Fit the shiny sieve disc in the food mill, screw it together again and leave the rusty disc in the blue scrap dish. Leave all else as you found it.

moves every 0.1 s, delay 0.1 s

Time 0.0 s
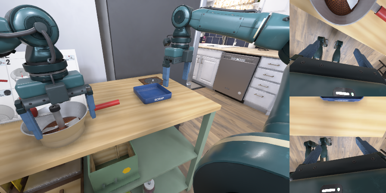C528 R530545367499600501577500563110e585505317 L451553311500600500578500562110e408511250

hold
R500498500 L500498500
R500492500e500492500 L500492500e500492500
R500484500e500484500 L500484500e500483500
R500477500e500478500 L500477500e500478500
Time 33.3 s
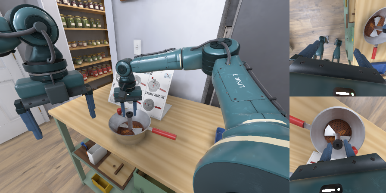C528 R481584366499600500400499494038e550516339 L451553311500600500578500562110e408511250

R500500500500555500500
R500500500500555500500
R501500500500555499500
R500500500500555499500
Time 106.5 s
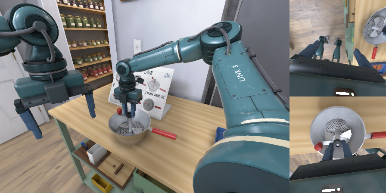C528 R481584366499600500588501452028e546507336 L451553311500600500578500562110e408510250

R501501500500555499500e500502501
R500501500500555498500
R500500500500555499500e496496498
R501500500500551499500
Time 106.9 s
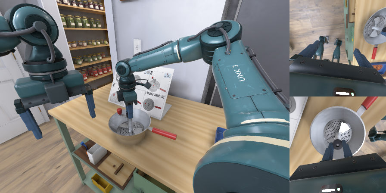C528 R481584365500600500526500403028e546507335 L451553311500600500578500562110e408510250

R501500500500533499500
hold
R500500500500502500500
hold
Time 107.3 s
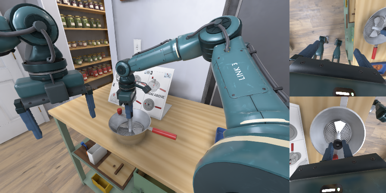C528 R481584365500600500487500401028e545505334 L451553311500600500578500562110e409510250

hold
R500500500500498500510
R500500500500494500509
R500500500500485500500
R500500500500474500500
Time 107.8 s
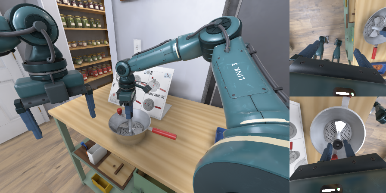C528 R481584365500600500494500400037e545505334 L451553311500600500578500562110e409510250

R500500500499461500500
R500500500499450500500
R500500500500446500500
R500500500500445501500
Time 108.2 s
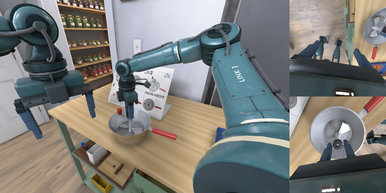C528 R481584365500600500552499415037e546508336 L451553311500600500578500562110e409510250

R500500500499445501500
R500501500499445500500
R500500500500445500500
R500500500500445500500
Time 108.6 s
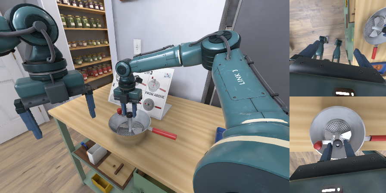C528 R481585365500600500598500478037e548512338 L451553311500600500578500562110e408510250

R500500500499444500500
R500500500499444500500e503510504
R500500500499444501500
R500500500499445501500
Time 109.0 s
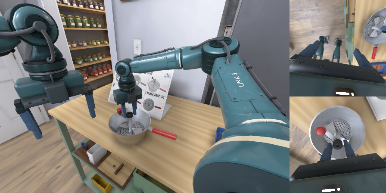C528 R482584365500600500583500556037e550515339 L451553311500600500578500562110e409510250

R500500500499445500500
R500500500500444500500e499499500
R500500500500444501500
R499500499499444501500
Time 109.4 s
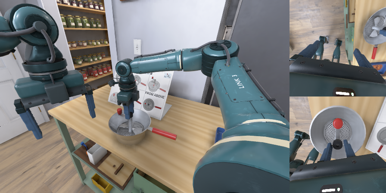C528 R482585365500600500517500599037e550517340 L451553311500600500578500562110e409511250

R500500500499444500500e499498499
R500500501500445500500
R500499500500445501500
R500501499499444501500e500500500
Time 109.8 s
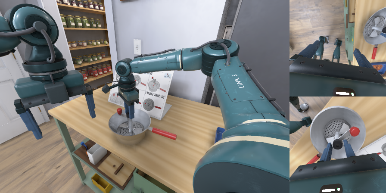C528 R481584365500600500441500581037e550517340 L451553311500600500578500563110e409510250

R500501500499444500500
R500500500500445500500
R500500500500444501500e501502501
R500500500499449501500e499496499
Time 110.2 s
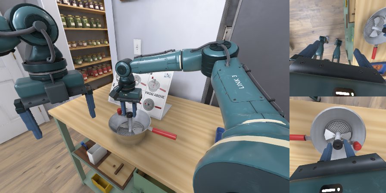C528 R482584365501600500401501512037e550518340 L451553311500600500578500562110e409510250

R500500500500467500500
hold
R500500500500498500500
hold
